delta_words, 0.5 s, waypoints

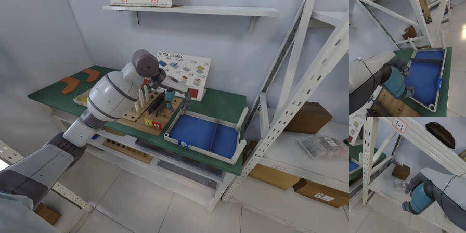R 650 226 142, 0 100 2, 39 -2 92, 28, tips 21 34 153, 30 82 155, 6 82 155. L 15 402 510, 2 100 0, -93 2 -37, 40, tips 21 -28 153, 33 -88 154, 9 -88 154. Base. Head 23 42. Camera 594, 0 67 74, 100 0 0

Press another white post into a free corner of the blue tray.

R right 0 tipaway 0 open 1t500500500i500500500m500499499 L left 166 down 7 away 113 tipleft 1 close 1t500500499m500500500 B500500500 E501500
